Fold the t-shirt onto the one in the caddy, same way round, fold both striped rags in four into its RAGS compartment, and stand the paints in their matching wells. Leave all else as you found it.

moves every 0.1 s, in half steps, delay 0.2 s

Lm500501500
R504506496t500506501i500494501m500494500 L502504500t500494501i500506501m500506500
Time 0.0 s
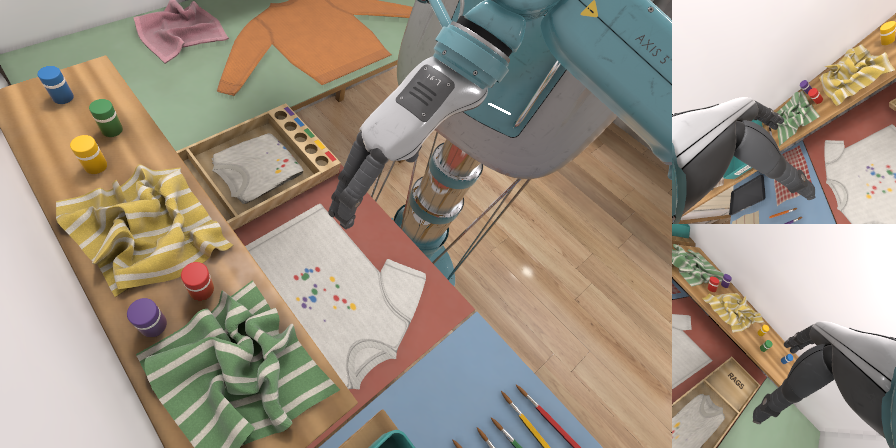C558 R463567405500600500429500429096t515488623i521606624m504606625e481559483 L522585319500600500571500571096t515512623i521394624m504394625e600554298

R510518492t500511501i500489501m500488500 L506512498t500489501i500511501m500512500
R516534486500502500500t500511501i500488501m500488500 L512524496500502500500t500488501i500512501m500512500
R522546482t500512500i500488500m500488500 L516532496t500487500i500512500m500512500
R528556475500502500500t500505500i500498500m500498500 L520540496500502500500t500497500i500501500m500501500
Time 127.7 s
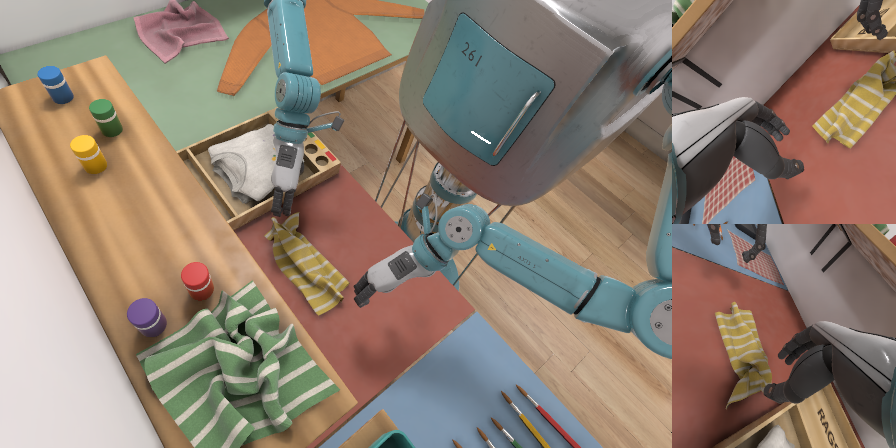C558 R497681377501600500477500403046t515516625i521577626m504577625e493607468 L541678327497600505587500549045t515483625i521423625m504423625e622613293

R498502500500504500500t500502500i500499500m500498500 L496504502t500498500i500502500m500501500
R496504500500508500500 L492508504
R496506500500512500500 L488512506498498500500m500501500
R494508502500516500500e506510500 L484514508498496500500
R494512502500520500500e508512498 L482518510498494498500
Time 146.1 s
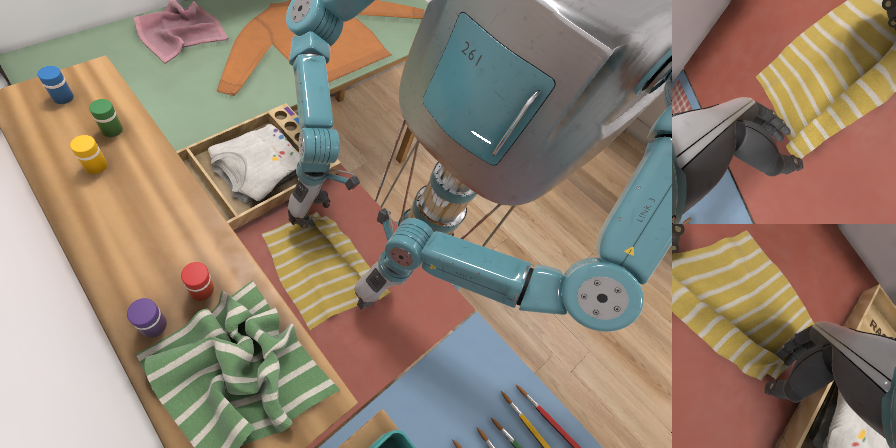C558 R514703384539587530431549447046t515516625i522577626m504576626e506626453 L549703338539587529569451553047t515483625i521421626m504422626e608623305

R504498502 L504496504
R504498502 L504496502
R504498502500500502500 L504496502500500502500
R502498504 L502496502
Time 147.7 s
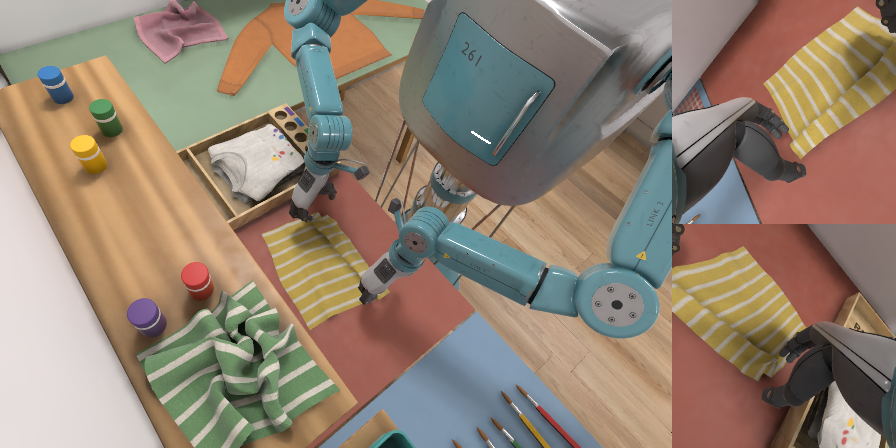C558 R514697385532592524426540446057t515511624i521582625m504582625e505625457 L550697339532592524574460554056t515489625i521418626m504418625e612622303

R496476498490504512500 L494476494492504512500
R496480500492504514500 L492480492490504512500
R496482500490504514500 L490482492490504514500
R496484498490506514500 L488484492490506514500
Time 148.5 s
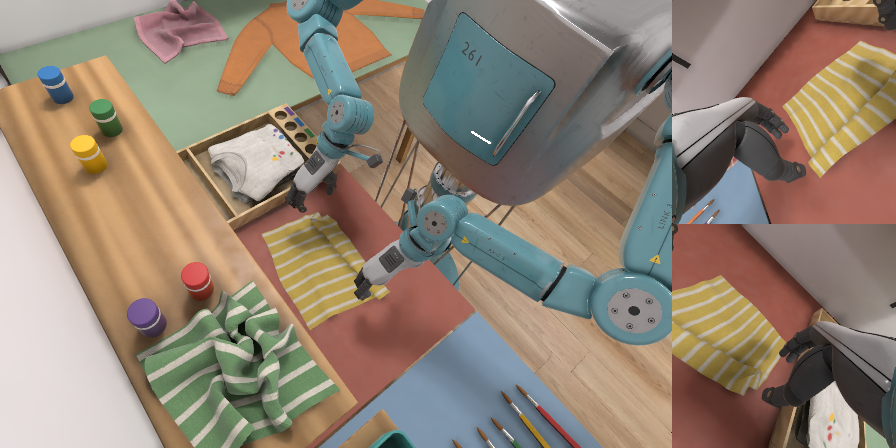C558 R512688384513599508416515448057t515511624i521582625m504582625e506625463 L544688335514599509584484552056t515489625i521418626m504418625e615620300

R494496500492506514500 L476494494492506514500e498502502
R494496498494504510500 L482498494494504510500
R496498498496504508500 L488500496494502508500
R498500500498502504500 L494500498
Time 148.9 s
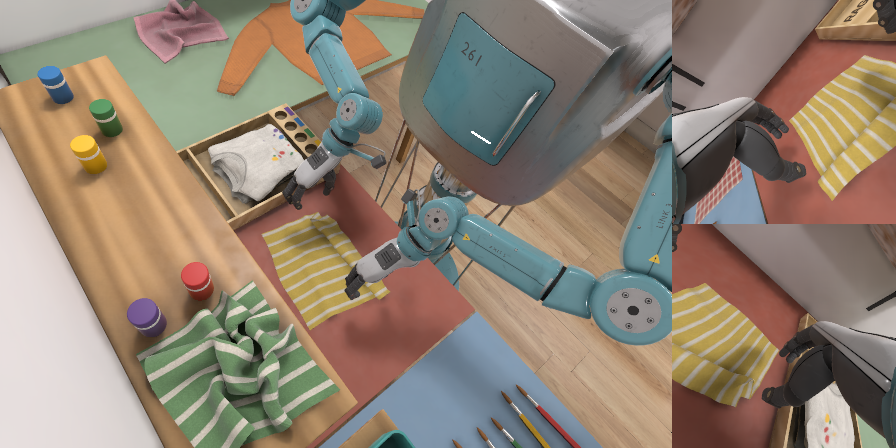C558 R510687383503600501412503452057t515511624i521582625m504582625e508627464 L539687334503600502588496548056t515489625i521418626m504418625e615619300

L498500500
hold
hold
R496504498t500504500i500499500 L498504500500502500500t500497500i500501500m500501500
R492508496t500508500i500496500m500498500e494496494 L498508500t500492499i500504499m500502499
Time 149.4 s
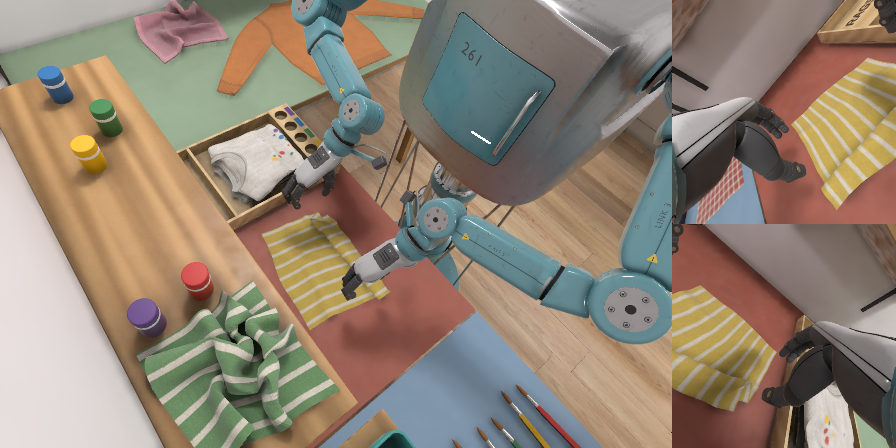C558 R509687383500600500412500453057t515511624i521582625m504582625e508627464 L538687333500600500588500547056t515489625i521418626m504418625e615620300

R490512492t500503500i500499500m500499500 L496514500t500498500i500501500m500501500
R486516490t500507500i500495500m500497500 L496518502t500493499i500504500m500503500
R484518488500502502500t500498500i501500500m500499500 L494522502t500502500i501500500m500501500
R484520488 L494522502500502502500m500501500
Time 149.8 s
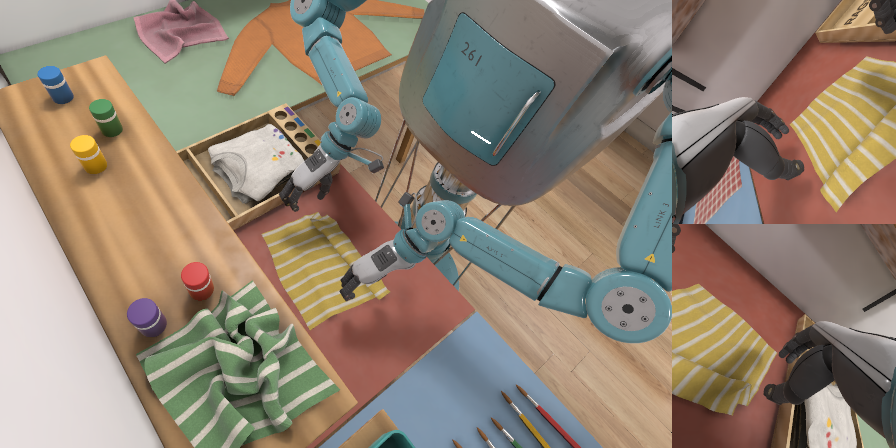C558 R508689382500600500412500453050t515516624i521580625m504581625e508627463 L537689333500600500588500547050t515484624i521420625m504419625e615620301

R486524490i500502500 L494522502t500504500i500499500
R486524492 L496522502
R488524492 L496524502
R490524492498502500500 L496524502500500502500
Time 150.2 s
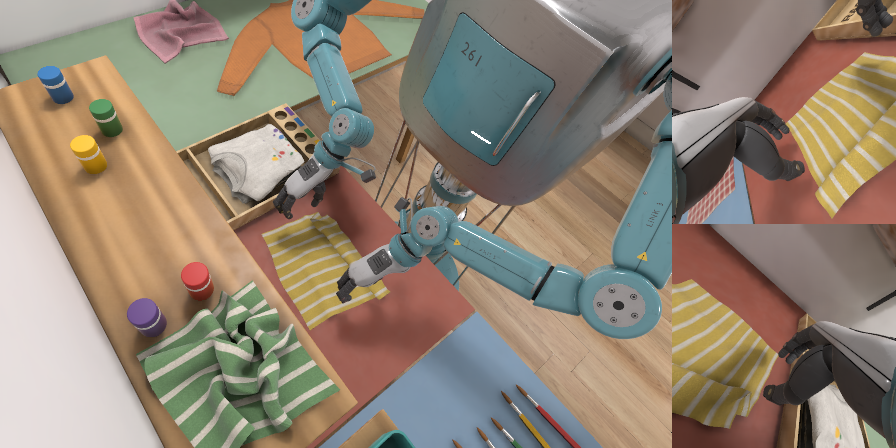C558 R504694380499600500411499453050t515514624i521580625m504580625e508628461 L536694334500600500589501546050t515485624i521421625m504420625e614622303

R492524494 L498522502500502502500
R494524498500500502500 L498522500
R496524500500500502500 L498524500e494504506
R498526500 L500524502e494504506
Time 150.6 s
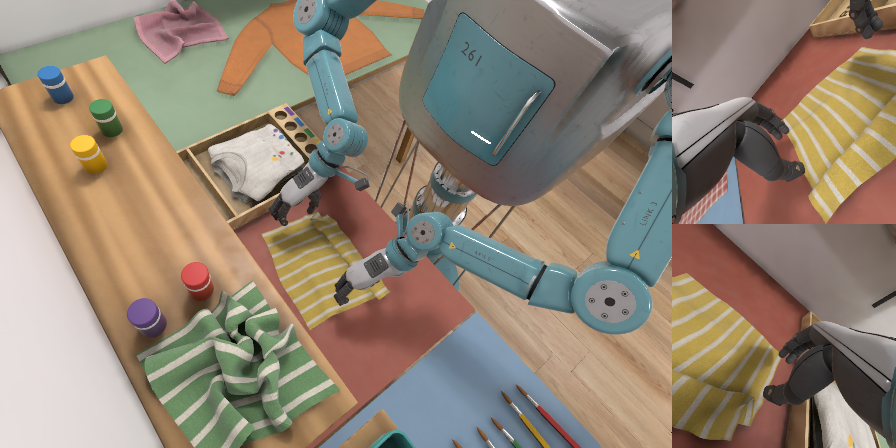C558 R502699378499600499411499454051t515514624i521580625m504580625e510629459 L535699334499600500589501545051t515486624i521420625m504420625e614625305

R498528500 L500522502
R498528500 L500522502
R498526500 L500520500
R500522500e502502492 L500518500
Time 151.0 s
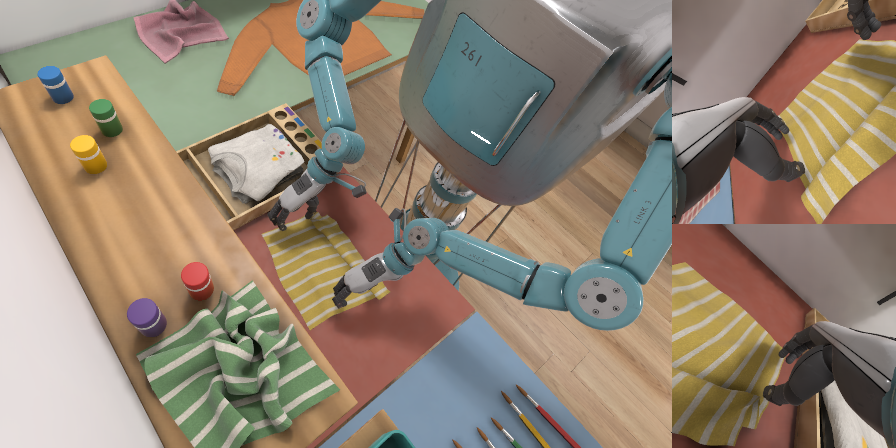C558 R501705378498600499411498454051t515514624i521580625m504580625e511631458 L535704335499600500589501545051t515486624i521420625m504420625e612626306

R500516500 L500514500
R498512498 L500510502
R500508500
L500502500
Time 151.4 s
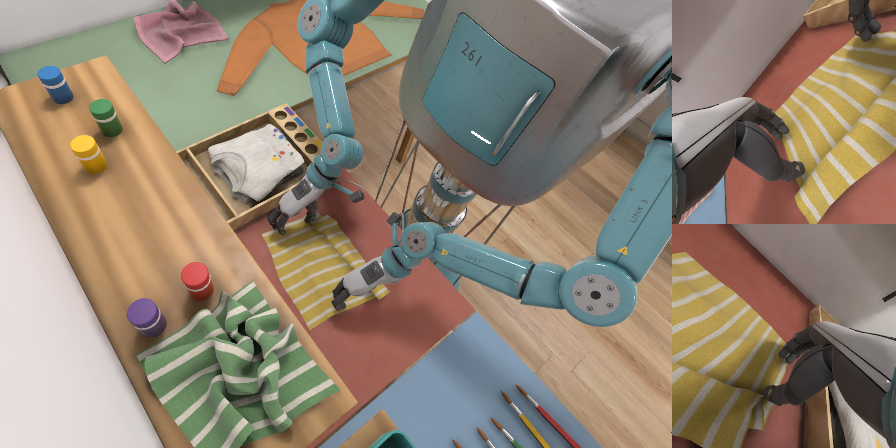C558 R501709378498600499411498454051t515514624i521580625m504580625e512631457 L535707335499600500589501545051t515486624i521420625m504420625e612627308

hold
hold
R502500500
R504500502
R506500504
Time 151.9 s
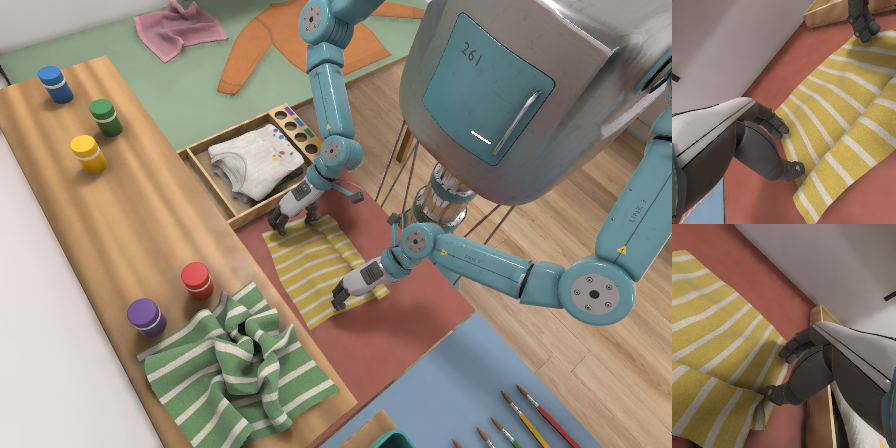C558 R501709378498600499411498454051t515514624i521580625m504580625e512632456 L535708335499600500589501545051t515486624i521420625m504420625e612628309

R508500506
R510500506
R510500506 L502502500
R510500506
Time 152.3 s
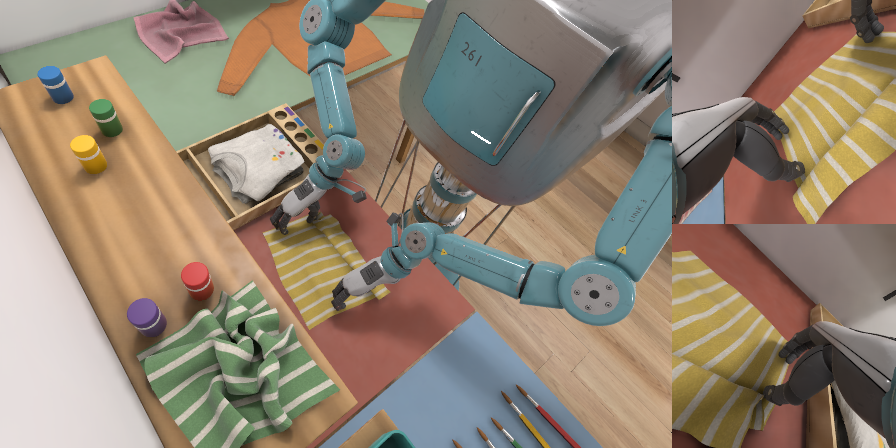C558 R503709379498600499411498454051t515514624i521580625m504580625e513632457 L535708335499600500589501545051t515486624i521420625m504420625e612628309

R512500506 L500502500500500502500
R512500506
R512500506
R510500506
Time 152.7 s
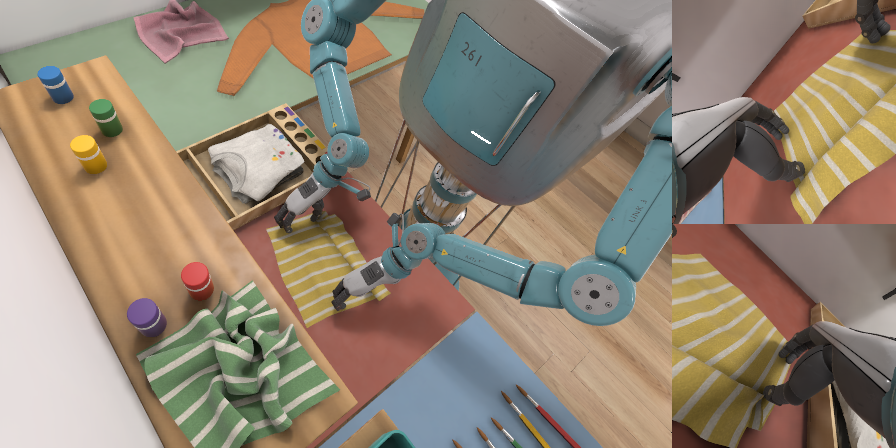C558 R505709380498600499411498454051t515514624i521580625m504580625e514632458 L535708335498600500589502545051t515486624i521420625m504420625e612628309

R510500506
R512500506 L502502500
R512500506
R510500504
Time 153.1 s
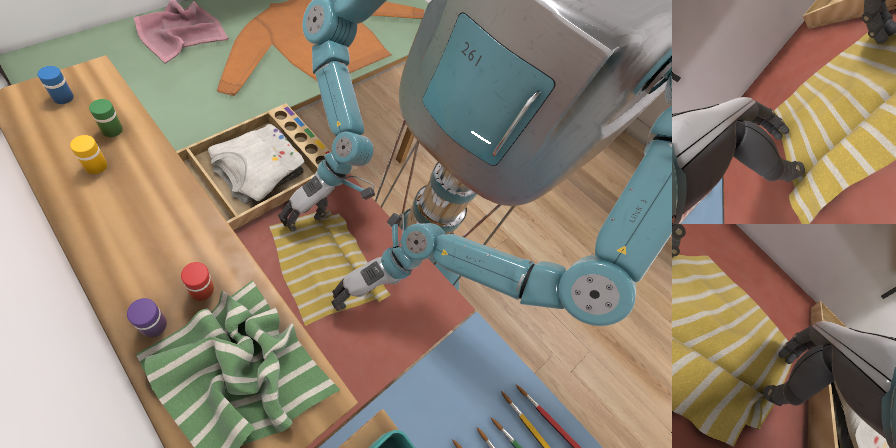C558 R507709382498600499411498454051t515514624i521580625m504580625e514633459 L535708335498600500589502545051t515486624i521420625m504420625e613628309

R508500504
R508500504
R506500504
hold
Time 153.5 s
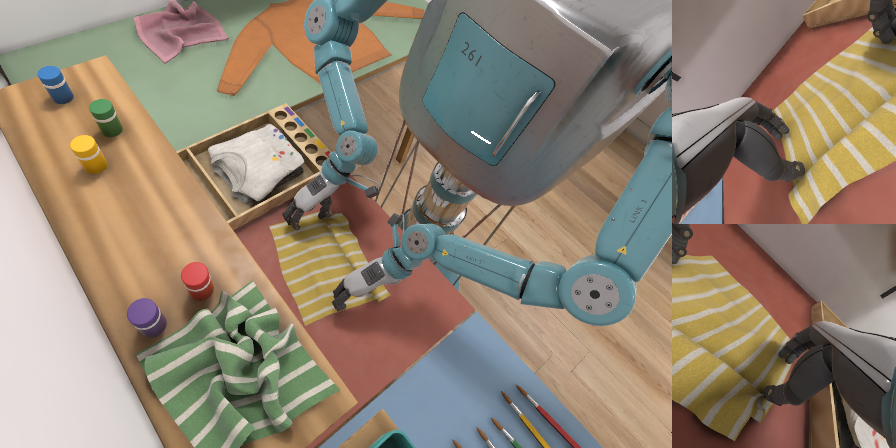C558 R510709383498600499411498454051t515514624i521580625m504580625e515633460 L535708335498600500589502545051t515486624i521420625m504420625e613628309

hold
hold
R500500498500504498500 L496500500498502500500
R500500498502506496500 L494502502498504500500
R500500500502506494500 L494502502500504500500
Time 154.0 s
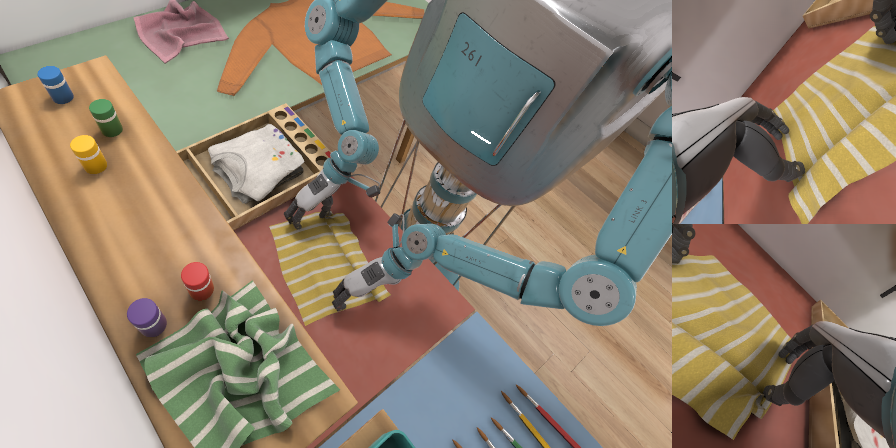C558 R510709383499600499411498454051t515514624i521580625m504580625e516633461 L535708335498600500589502545051t515486624i521420625m504420625e613628309

R498500500502506496500 L494502502500506500500
R498500500504506496500 L494502504500506500500
R498500500504506496500 L496502504500506498500
hold
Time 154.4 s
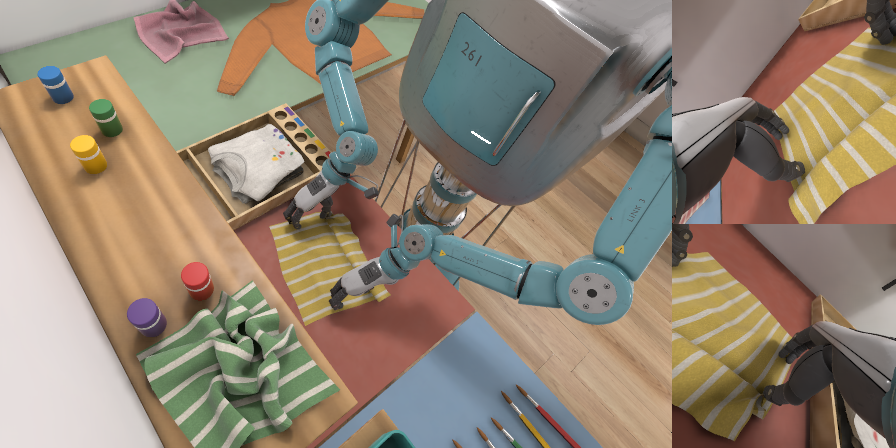C558 R510709383502600501409502459051t515514624i521580625m504580625e516634460 L534709335498600499591502541051t515486624i521420625m504420625e612628309

R500498500500502498500 L498500500
hold
R500500500
hold
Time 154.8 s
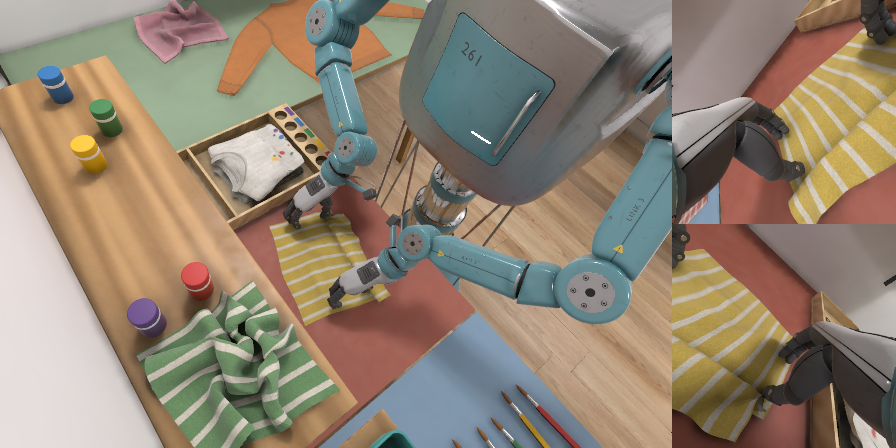C558 R510709383504600502408505461051t515514624i521580625m504580625e516634459 L533709335499600499592501540051t515486624i521420625m504420625e611627309

R500502500 L500502500
R500504500
R500504500 L500504502
R500504500 L500504502
R500504500 L500504500
R500506500 L500504500
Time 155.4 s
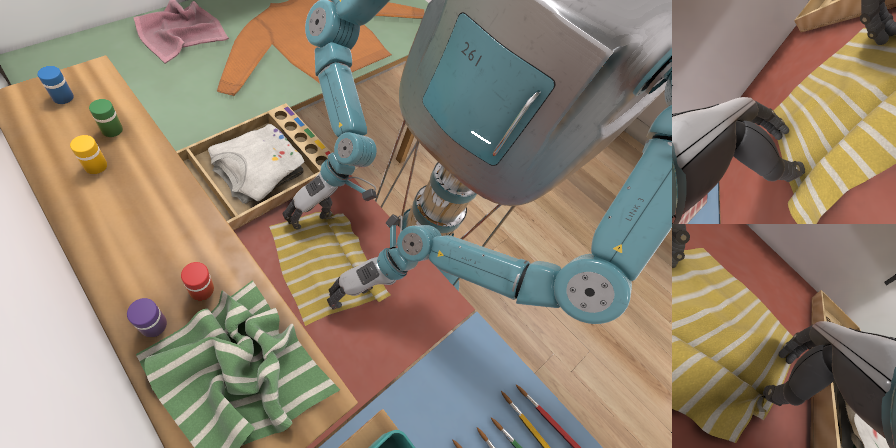C558 R510710383504600502408505461051t515514624i521580625m504580625e516634459 L533709336499600499592502540051t515486624i521420625m504420625e611628309

L500504500
L500504500
R502504502
Rm500501501
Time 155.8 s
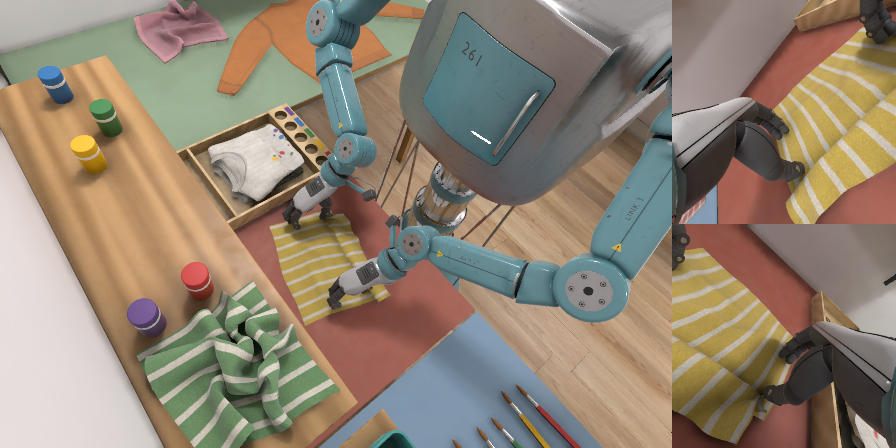C558 R510710383504600502408504461050t515514624i521579625m504579625e516634459 L533710336499600499592501540051t515486624i521420625m504420625e611628310

L502504498
hold
Rt500497500i501503500m501504501 Lt501500501
R502504502t500492501i501510500m501511501
R504504502t500486500i501517499m501519500
R506504504t500483500i500521498m500526499
R506504504t500483499i499515499m500530497
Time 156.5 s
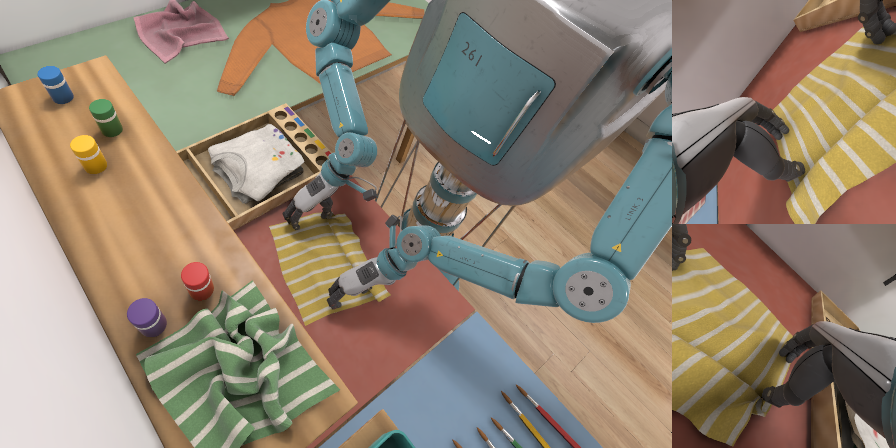C558 R510710383504600502408504461061t515509625i522586626m505584625e516634459 L533710336499600499592501540051t515486625i521420625m504420625e611628310

R506504504t500485498m500526496
R506504504t500492499i499501501m500517497
R506502502i500502500
R506502502m499492503
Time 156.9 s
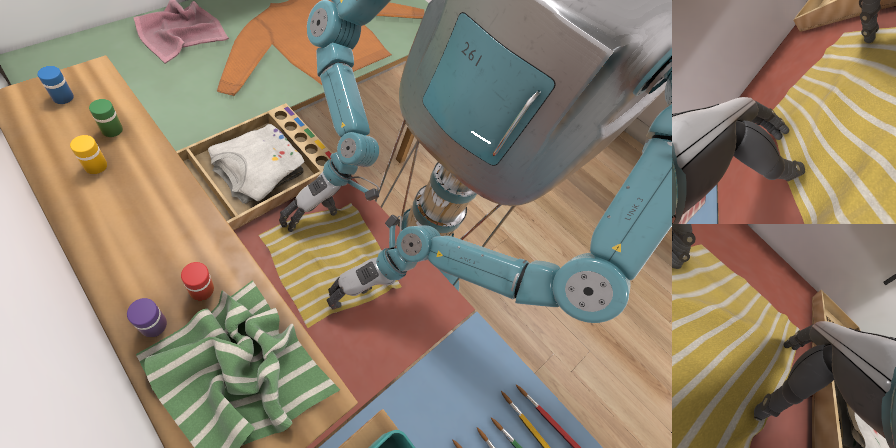C558 R511710384504600502408504461096t515489623i521605624m505617622e517634459 L533710336499600499592501540051t515486625i521420625m504420625e611628310

R506502502m499486503 Lt501501499
R506502502m500487503
R506504504m500489502
R506506504m500491502
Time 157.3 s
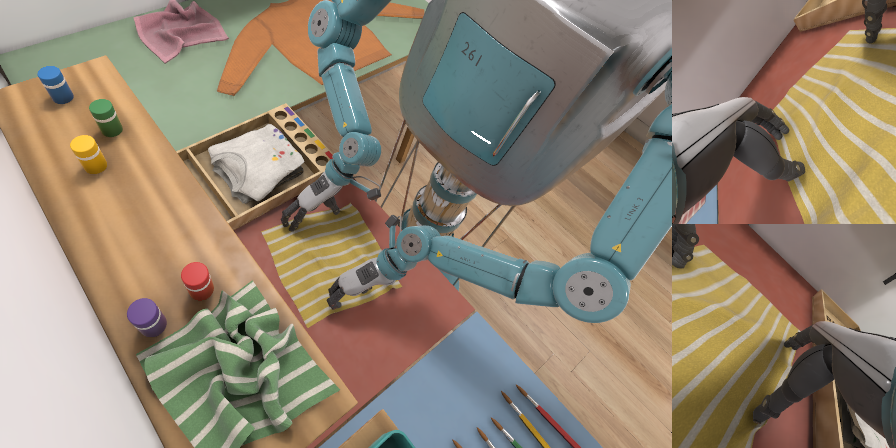C558 R513710384504600502408504461096t515488623i521606624m504613624e517635460 L533710336499600499592501540051t515486624i521420625m504420625e611628310

R506504504m500491502
R508504504m500492502
R508504504 Lt501500501
R508504504
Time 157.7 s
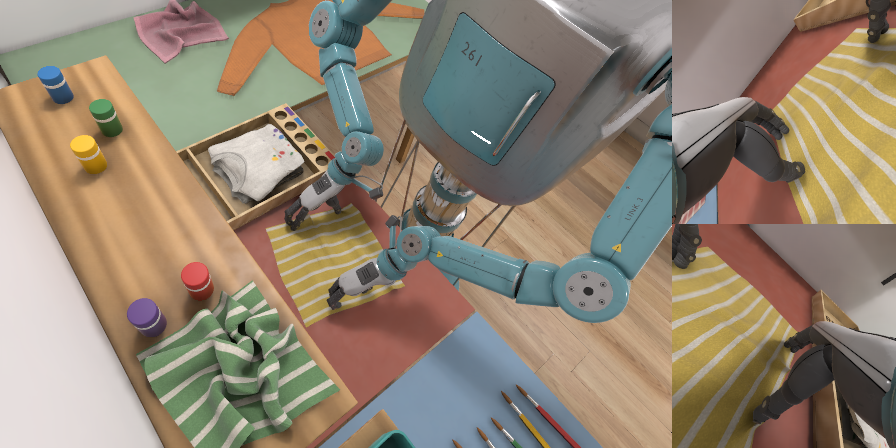C558 R514710384503600501408503461096t515488623i521606624m504607625e518635460 L533710336499600499592501540051t515487624i521421625m504420625e611628310

R508506504
R508506504
R508504506
R508504506502498496500m500497501
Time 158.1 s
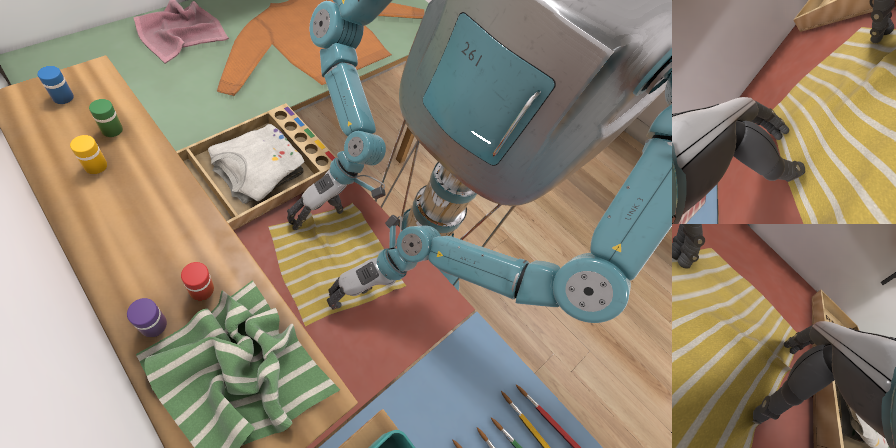C558 R515710385503600501408503461096t515488623i521606624m504605625e518635460 L533710336499600499592501540051t515486624i521421625m504420625e611628310

hold
Rm500498501
R502506502500500498500
hold
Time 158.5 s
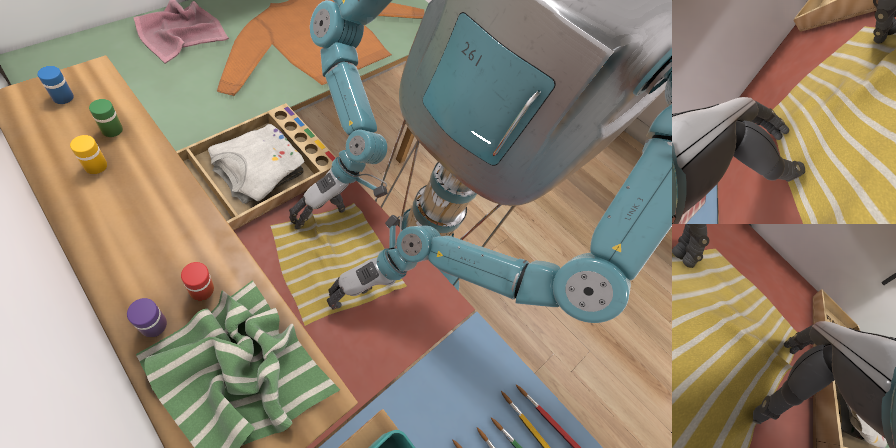C558 R516710385503600502408504460096t515488623i521606624m504605625e518635461 L533710336499600499592501540051t515486625i521421625m504420625e611628310

hold
Rm501498501
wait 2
Rm501499501
R500502500
R500494500500500498500 L502502500
R500484502500500500500 L502498500t500501500
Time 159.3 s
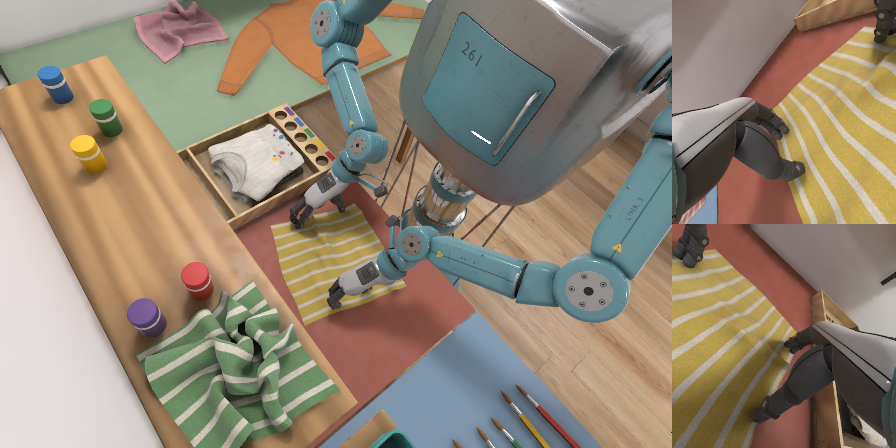C558 R516710385503600501408503461096t515488623i521606624m504606626e519635461 L533710336499600499592501540051t515486625i521421625m504420625e611628310

R500478502500500502500m500500499 L502496500500500502500
R502480500498500504500m499501499 L502494500
R500484500498500504500m499502499 Lt499500500
R502488500 L502496498t500499500
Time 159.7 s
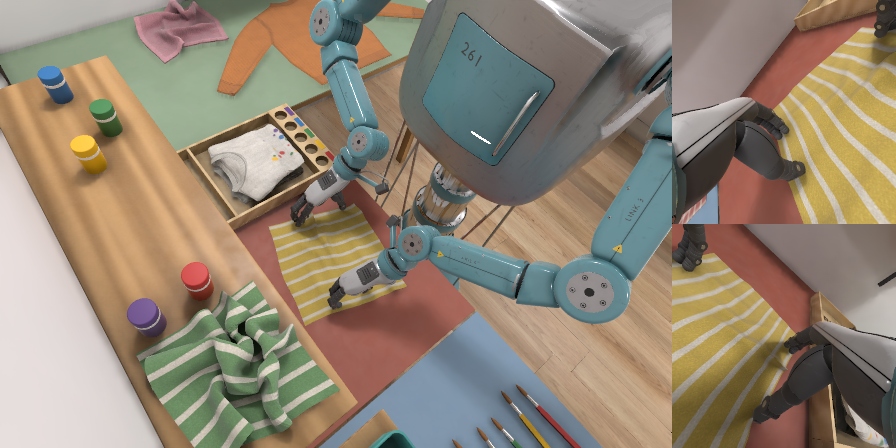C558 R516707386503600501408503461096t515488623i521606624m505605626e518635462 L534710336499600499592502540051t515487625i521421625m504420625e611628309

R502490500500500502500 L504496498
R504492502 L508496498
R506494504 L514496498
R508496504 L516498498
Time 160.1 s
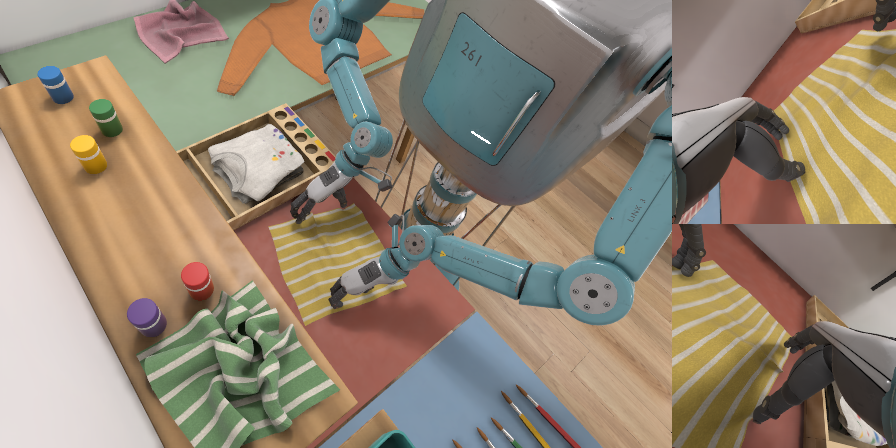C558 R516704386500600500408500461096t515488623i521606624m504606625e518635463 L534709335498600499592502540051t515486625i521421625m504420625e612627309

L510498498
L504500500
hold
hold
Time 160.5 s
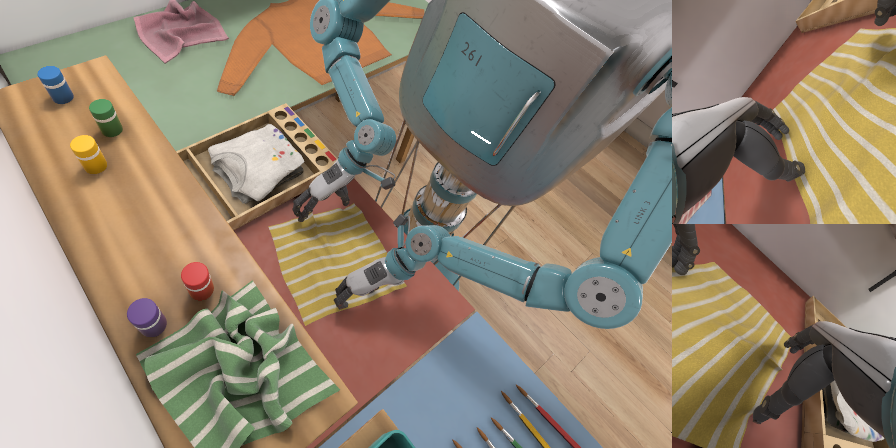C558 R518703386500600500408500461096t515488623i521606624m504606625e518635464 L537708335498600499592502540051t515486625i521421625m504420625e614627307

Rt500509501i500496501m500496500
R500502500498500502500t500515501i500491501m500491500
Rt500516501i500488501m500488500
R500502502t500513500m500488500
Rt500512500i500491499m500488500
